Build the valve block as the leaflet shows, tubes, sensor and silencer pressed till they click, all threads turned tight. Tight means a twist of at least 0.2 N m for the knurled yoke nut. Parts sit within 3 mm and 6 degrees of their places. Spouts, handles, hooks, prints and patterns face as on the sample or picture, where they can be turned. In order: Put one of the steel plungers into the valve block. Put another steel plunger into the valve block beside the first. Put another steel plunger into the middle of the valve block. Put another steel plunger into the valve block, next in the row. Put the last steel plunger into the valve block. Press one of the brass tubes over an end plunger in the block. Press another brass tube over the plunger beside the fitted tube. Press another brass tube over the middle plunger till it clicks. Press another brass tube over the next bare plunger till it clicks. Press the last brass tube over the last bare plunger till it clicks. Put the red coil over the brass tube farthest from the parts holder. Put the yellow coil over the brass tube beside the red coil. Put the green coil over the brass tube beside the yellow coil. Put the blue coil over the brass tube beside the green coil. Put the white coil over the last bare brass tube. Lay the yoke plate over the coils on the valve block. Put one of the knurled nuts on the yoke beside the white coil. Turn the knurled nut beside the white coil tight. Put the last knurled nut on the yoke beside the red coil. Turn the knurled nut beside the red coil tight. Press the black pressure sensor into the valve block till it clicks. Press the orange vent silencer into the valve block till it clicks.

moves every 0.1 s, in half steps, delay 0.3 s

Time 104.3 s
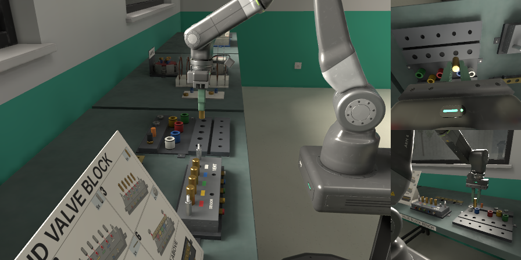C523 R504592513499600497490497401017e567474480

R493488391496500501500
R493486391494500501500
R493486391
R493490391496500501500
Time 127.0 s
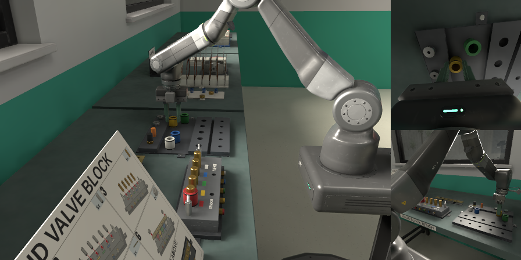C523 R478615546500600500599500489031e536500501

R514456417
R514472398500500500500
R517482395
R517488395
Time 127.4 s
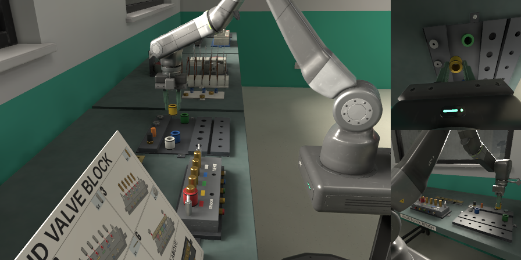C523 R478602542500600500599500489031e542493496

R517488395
R517488395
R517488395
R517488395
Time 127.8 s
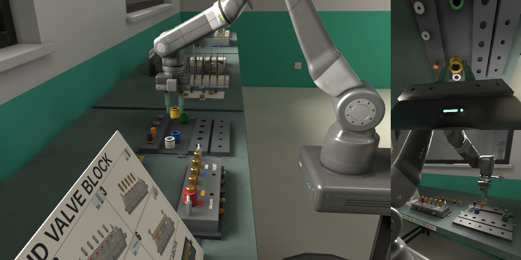C523 R482597519500600501599500489031e549485484

R517488395
R517488397
R517488397
R517488397
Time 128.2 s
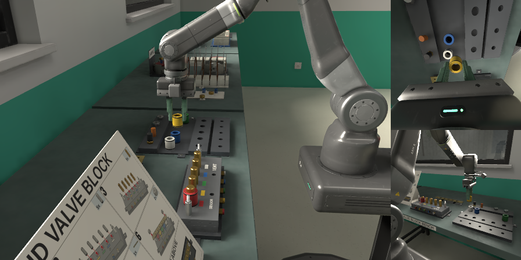C523 R485595496500600501599500489031e555479472

R517488397
R519488396
R519488396
R517488397
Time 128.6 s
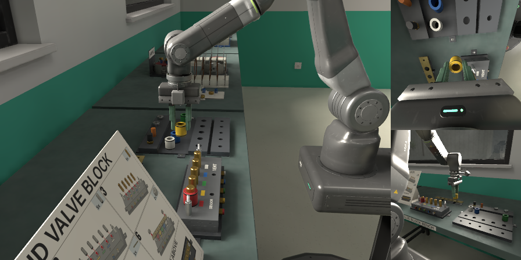C523 R488593472500600501599500489031e561476463

R517490397
R517490397
R516492399
R516502407
